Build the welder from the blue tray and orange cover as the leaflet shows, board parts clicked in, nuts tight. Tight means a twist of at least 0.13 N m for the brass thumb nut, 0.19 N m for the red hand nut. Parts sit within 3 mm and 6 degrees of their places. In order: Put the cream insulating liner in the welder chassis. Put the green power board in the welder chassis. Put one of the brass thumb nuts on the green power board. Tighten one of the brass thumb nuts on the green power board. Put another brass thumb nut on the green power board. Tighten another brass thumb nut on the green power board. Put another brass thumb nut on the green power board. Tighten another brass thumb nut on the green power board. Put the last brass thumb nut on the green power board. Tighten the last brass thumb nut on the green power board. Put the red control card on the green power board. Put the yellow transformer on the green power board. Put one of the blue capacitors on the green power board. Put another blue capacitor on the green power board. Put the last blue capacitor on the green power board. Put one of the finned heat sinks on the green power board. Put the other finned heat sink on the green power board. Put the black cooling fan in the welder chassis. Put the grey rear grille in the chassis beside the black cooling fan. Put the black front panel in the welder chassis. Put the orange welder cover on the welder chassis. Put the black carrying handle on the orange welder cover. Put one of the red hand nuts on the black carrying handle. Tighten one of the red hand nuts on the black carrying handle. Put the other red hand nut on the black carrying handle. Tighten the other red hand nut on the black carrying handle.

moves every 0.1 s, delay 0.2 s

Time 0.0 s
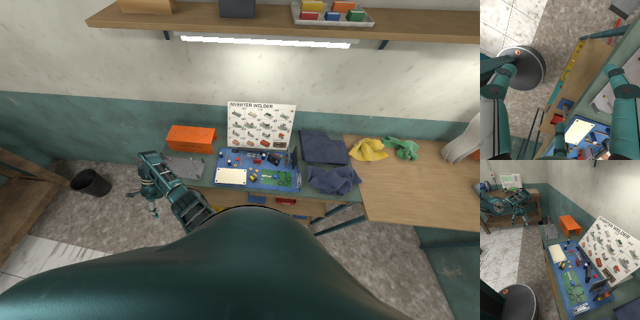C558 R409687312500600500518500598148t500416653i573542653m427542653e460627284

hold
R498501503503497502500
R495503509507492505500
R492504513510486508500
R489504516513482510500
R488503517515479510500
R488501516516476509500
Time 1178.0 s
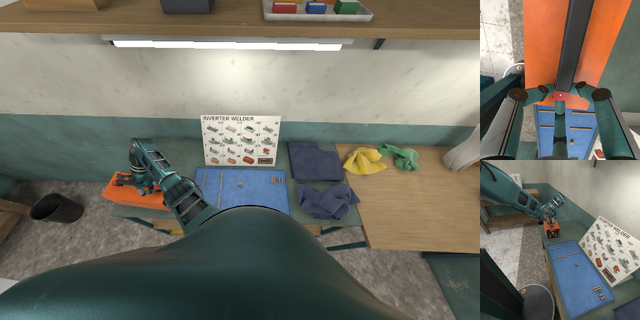C558 R401676321500600500546500589022t500482652i517510652m484509652e456619290

R500499501500517500500m524486484
R500499501500521500500t500520489i474485482m525486483
R500498500500520500500t500516492i480488488m519489488
R500498500500513501500t500505498i493496497m507496497
Rt500499500i501500500m499500500
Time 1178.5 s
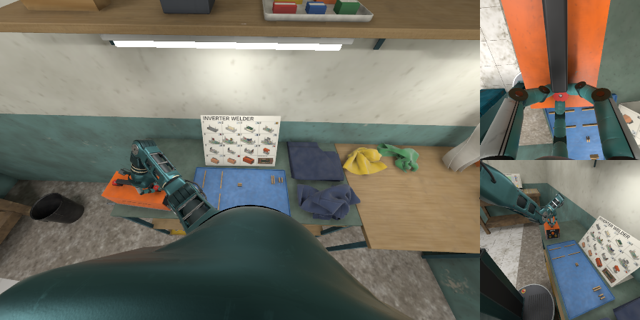C558 R401677321500600499567500574019t500483651i517510651m485509651e459623288

Rt500499500
Rt500498500i501501500m499501500
Rt500498499i501501499m498501499
Rt500498499i502501499
hold
R500500500500497500500t500498500i501500500
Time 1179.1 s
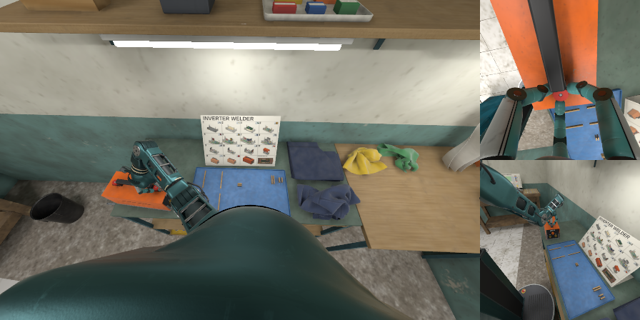C558 R401676321500600499572501569025t500480652i519511652m482510652e460625287

R500501500501482500500
R500501500500468499500t500499501i500500501m499500501
R500500500500476499500t500502501i498499501m501499501
hold
R501500499499499500500t500504501i497498501m502499501
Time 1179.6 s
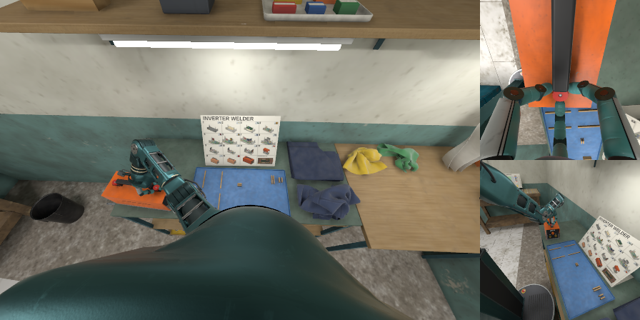C558 R401676321500600500552500585029t500477651i520512651m481511651e457621290

Rt500499500i499500500m499500500
R501500500500500500500t500509496i487493494m512493495
R500500500t500515493i480489489m518490490
hold
R500499500500502500500t500516492i479488488m519489489
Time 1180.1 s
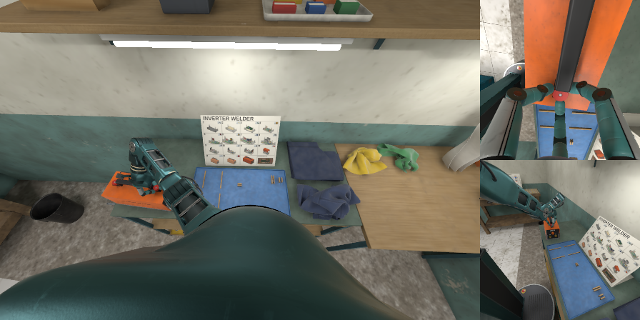C558 R401676321500600499546501589023t500480652i518510652m483510651e456619291

R500499500500509500500t500518491i477486486m522487487
R500499500500517500500t500519490i476486484m523487485
R500499500500521500500t500520490i475485484m523486485
R499499500500521500500t500515493i481489489m518490490
R499499500500513500500t500505498i493496497m506496497
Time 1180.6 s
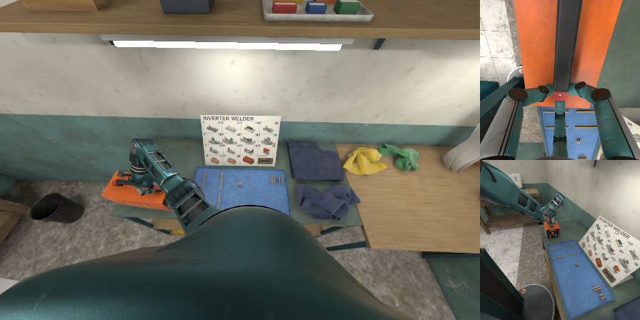C558 R401676321500600499557500582020t500482651i516510652m485509651e458621289

Rt500499500i501500500m499500500
Rt500499500
R500500500t500498500i501501500m499501500
Rt500498499i502501499m499501499
Rt500497499m498501499
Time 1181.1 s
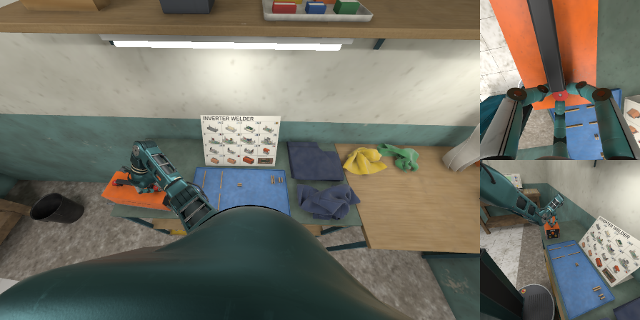C558 R401676321500600499572500569024t500480652i518511652m483510652e460625287

hold
R500500500500497500500t500498500
R500500500501482500500
R500500500500469500500t500499501i500500501m499500501
R500500500499476500500t500502501i498499501m501499501
hold
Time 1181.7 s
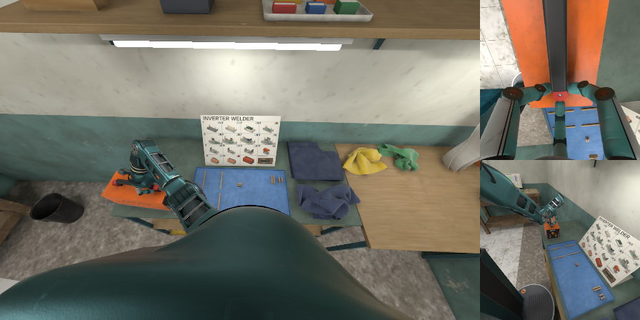C558 R401676321500600500558500581029t500477651i520512651m481511651e459623288

R500500499500499500500t500504501i496498501m502499501
Rt500502501i499499500m501500501
Rt500507497i489494495m509495496
Rt500517492i478487487m521488488
R500500500t500516492
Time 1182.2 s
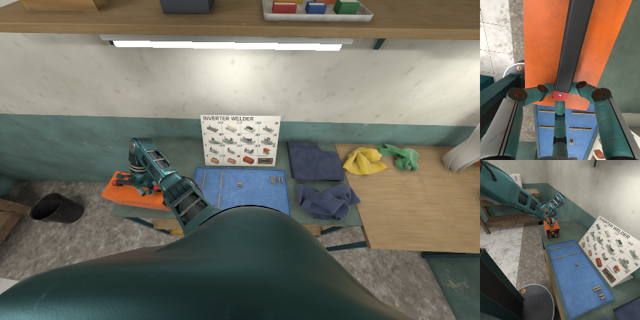C558 R401676321500600499546501589025t500480653i519511653m482510652e456619290

R500499500500501500500t500516492i479488487m520488488
R500499500500509500500t500515492i480488488m519489489
R500499500500518500500t500514493i481489489m518489490
R500499500500521500500t500515492i480488488m519489488
R500499500500520500500t500512494i484491491m516491491
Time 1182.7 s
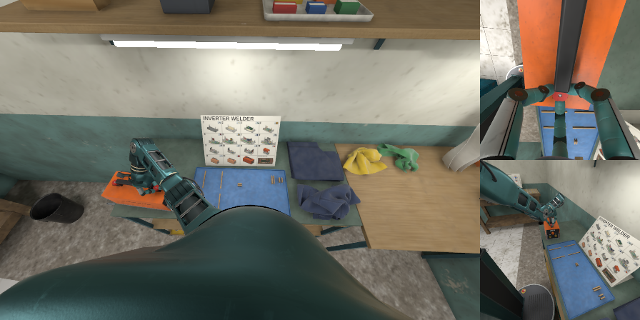C558 R401676321500600499551501586020t500482652i516509652m484509651e457620290

R500499499500513500500t500504498i494497497m506497497
Rt500499500i501500500m499500500
Rt500498500
Rt500498500i501500500m499501500
Rt500497500i501501500m498501500
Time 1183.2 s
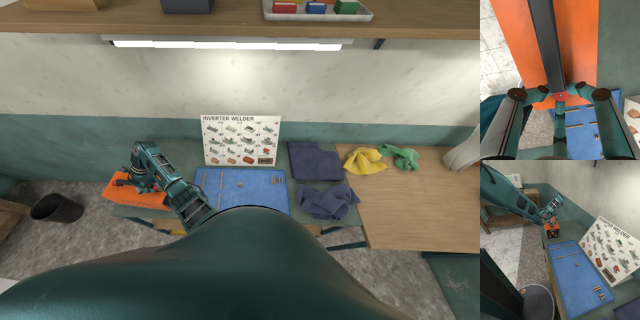C558 R401676321500600499572500569023t500481652i518510652m483510652e460625287

Rt500497500i502501499
Rt500497500
Rt500498500
hold
R501500501500497500500i501500501m499501500
R501500501501482500500
R500500500500469500500t500501501i500500501m502499501
R499500499500476500500t500503501i496498500m504498500
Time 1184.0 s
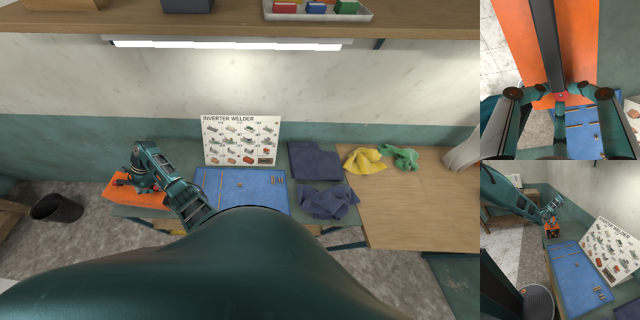C558 R401676321500600499572500570029t500477652i520512651m481511652e460624287

R500500500500491500500
Rt500504500i496497500
Rt500506497i492495496m509495496
R500499499t500514493i482490489m519489489
R500499500500502500500t500514493i482489489m519489489
